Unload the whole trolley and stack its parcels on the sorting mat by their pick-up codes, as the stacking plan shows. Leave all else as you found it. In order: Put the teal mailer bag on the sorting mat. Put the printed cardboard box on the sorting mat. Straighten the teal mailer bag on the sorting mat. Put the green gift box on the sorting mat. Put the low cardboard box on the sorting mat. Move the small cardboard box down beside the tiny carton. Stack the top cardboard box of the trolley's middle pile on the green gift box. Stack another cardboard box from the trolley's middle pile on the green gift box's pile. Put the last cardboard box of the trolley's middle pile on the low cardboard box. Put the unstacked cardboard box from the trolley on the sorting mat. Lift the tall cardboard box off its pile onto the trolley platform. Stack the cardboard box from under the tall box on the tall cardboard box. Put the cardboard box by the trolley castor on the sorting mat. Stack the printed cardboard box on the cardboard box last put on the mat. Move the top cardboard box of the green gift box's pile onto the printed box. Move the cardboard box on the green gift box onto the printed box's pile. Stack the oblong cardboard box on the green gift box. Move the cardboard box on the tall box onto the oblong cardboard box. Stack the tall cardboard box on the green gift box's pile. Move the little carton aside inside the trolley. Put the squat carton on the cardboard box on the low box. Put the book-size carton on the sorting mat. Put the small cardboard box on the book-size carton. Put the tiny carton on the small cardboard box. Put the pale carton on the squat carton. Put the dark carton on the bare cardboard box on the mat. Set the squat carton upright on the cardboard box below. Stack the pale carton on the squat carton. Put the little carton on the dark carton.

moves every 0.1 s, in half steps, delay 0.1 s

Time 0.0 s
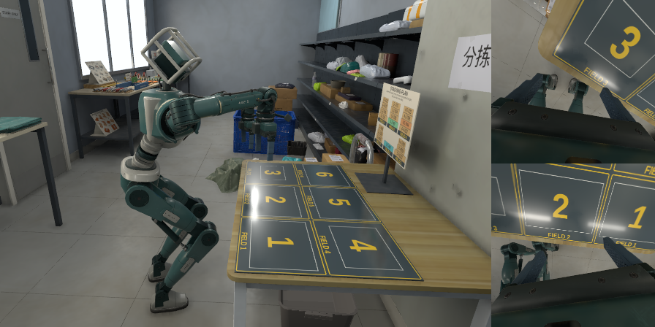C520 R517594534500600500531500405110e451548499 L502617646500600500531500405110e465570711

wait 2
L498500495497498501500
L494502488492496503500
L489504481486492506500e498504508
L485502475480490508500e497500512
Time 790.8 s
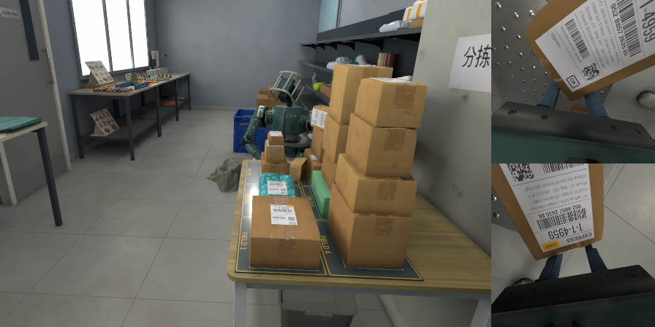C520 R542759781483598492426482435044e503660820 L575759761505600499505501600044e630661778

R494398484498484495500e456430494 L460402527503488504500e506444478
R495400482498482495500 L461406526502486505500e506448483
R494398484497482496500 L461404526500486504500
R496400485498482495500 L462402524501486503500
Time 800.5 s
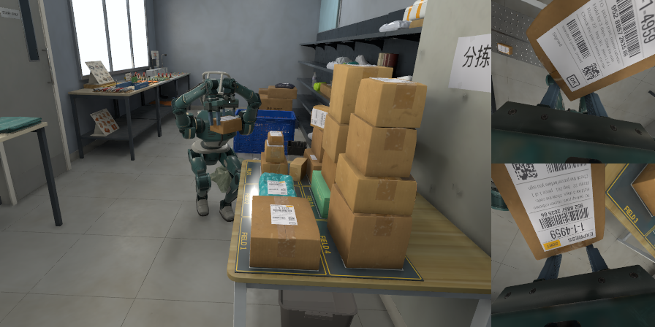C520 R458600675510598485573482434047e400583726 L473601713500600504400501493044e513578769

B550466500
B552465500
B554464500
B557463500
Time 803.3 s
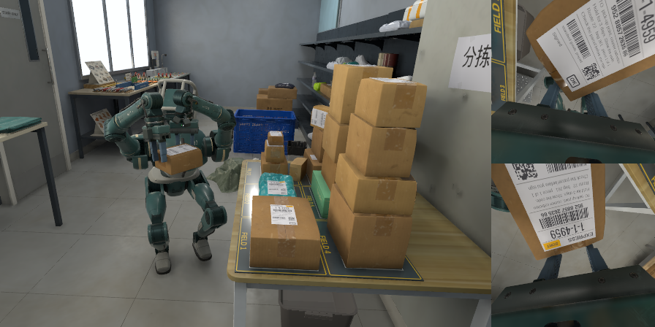C520 R422600526510598485573482434047e363583573 L438601564500600504400500493044e476578617

B519491516
B527487522
B534484528
B540481533
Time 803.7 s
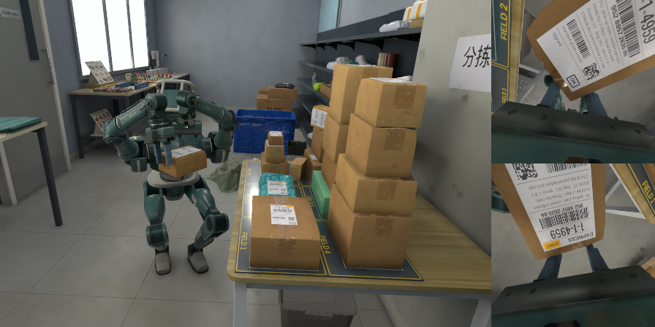C520 R430600515511598486577482439047e369583559 L443601554500600504401500486044e479578610

B546478539
B551476543
B555475546
B558474549
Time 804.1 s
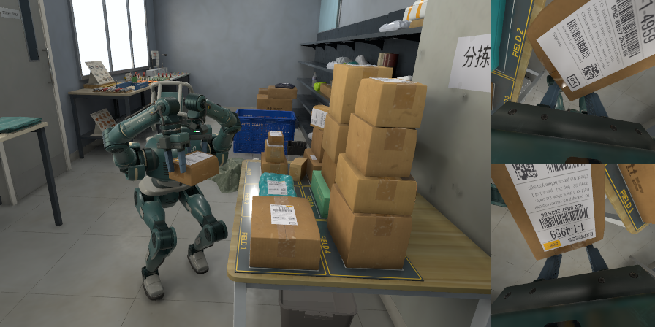C520 R445600498513598487584482448047e378583538 L454601538499600504403500475044e482578599

B560473551
B563472553
B564472553
B564472553
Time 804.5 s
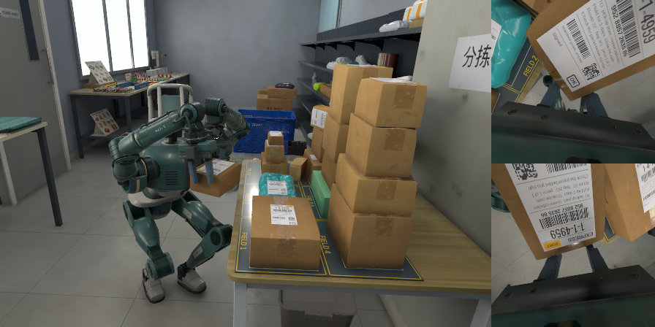C520 R471600476515598489591482462047e397583506 L473601517499600504408500460044e491578582

B562472552
B561473552
B557475548
B553476545
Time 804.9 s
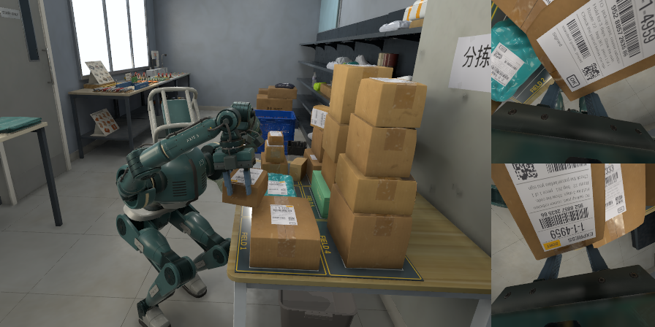C520 R500600458516598492596483477047e423583475 L496601499498600504416500446044e503578566

B549477542
B543480537
B537482532
B531485526
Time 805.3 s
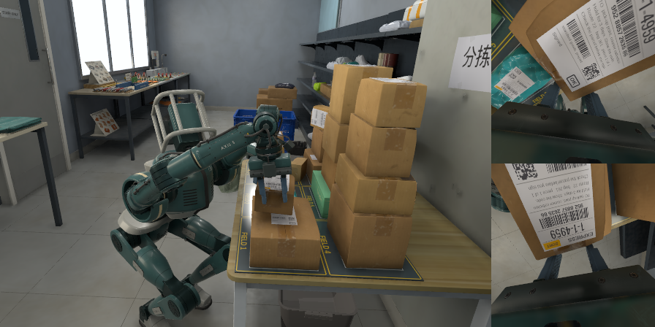C520 R524600448517598494598483489047e446583455 L515601488498600503423500436044e514578555

B524489520
B516492514
B509495508
hold
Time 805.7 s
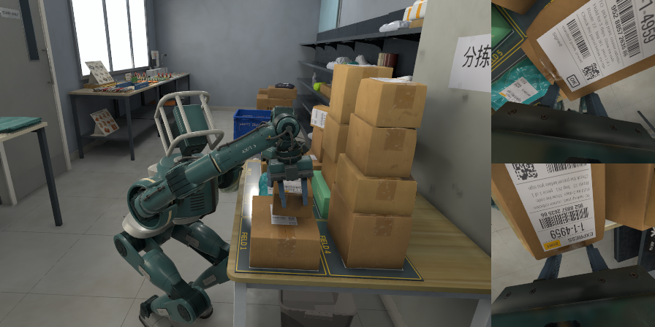C520 R535600444517598495598483494047e460583445 L524601484497600503427500432044e521578550

hold
hold
hold
hold
R493506505500500500500 L493506505500500500500
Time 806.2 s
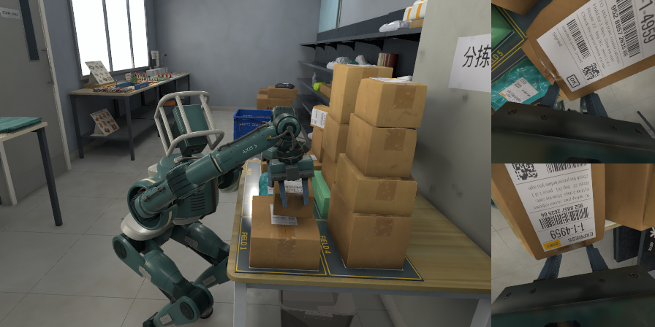C520 R535600444517598495598482494047e460583445 L524601484498600503427500432044e521578550

R489514510500498500500 L484512510500498500500
R484520515 L481518511500498500504
R481524515 L481522511500498500504
R488514512 L489516508
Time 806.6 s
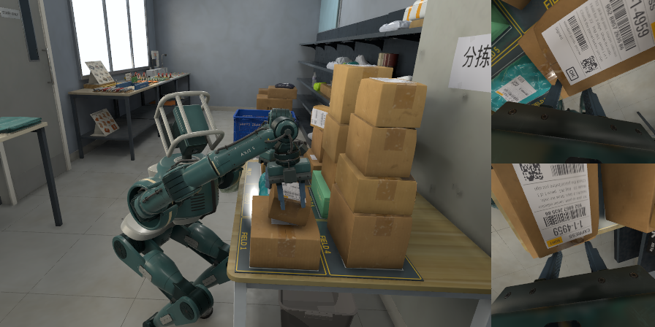C520 R533604446517598495598482495045e456585440 L521604486497600503427500431037e525579554

hold
R497500505
hold
hold
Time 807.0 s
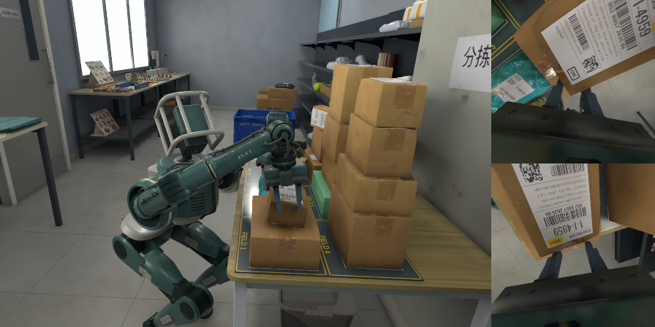C520 R532605447518598495598482494045e455585440 L520606487497600504428500431034e525579554

R500500500500500500500 L500500500500500500500
hold
hold
L500498500500500500490
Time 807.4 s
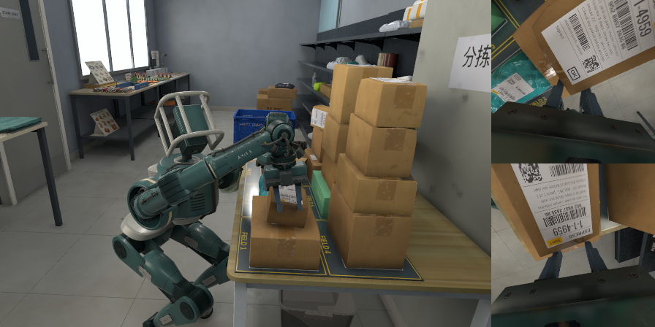C520 R532605446518598494598482494044e455585440 L520606487497600504428500431033e525579554

hold
L500498500498500499540
R500498500 L498500504498500499540
R498498495 L494500508501500498540
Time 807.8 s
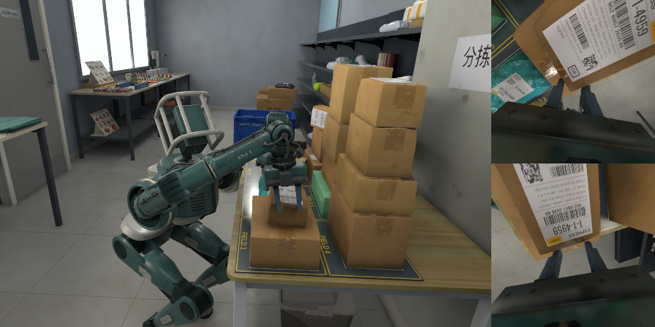C520 R532605446518598495598482494044e455585440 L519606487497600503428500431042e526579555

R499500488 L490500511501500498540
R498500486 L489498513500500500536
R499500488 L491498514
R500498491 L493498510
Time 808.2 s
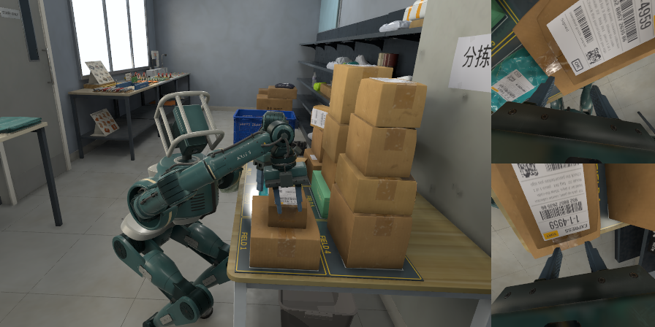C520 R531605444518598495598482494044e455586439 L517606490497600504428500431077e527578558

R500492496 L496492505
R500480500 L497480501
R500458500 L500460500e475482492
R500442500 L499444502e462472491
